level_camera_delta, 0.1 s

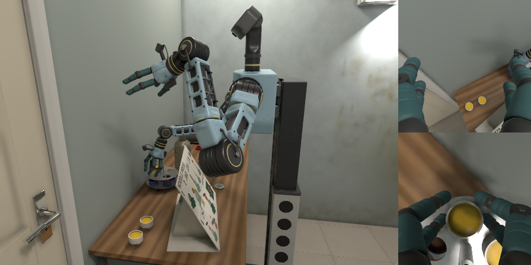R -261 587 1298, -35 91 -24, -56 0 83, 29, tips 19 -25 130, 19 21 129, -19 32 131, -19 -32 131. L -178 101 879, -74 50 45, 59 16 79, 112, tips 19 66 131, 19 -66 131, -19 -66 131, -19 66 131. Base. Camera 684, 0 28 96, 100 1 0

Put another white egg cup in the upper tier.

R500500500500500500533t500483501i500521502m500509500r500491500 L500500500500500500500
